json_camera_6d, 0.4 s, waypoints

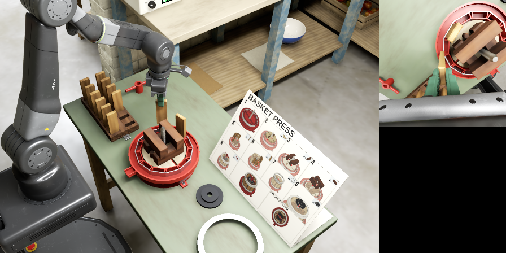R -97 -87 1415, -2 66 75, -6 75 -66, 11. Base. Camera 1210, 1 -66 -75
{"arm": {"position": [-0.097, -0.087, 1.415], "rotation": [0.998, 0.058, -0.029, -0.062, 0.751, -0.658], "gripper": 0.011}, "base": [0.000, 0.000, 0.000]}

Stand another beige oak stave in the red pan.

{"arm": {"position": [-0.071, -0.071, 1.411], "rotation": [0.986, 0.134, -0.100, -0.167, 0.737, -0.655], "gripper": 0.000}, "base": [0.000, 0.000, 0.000]}
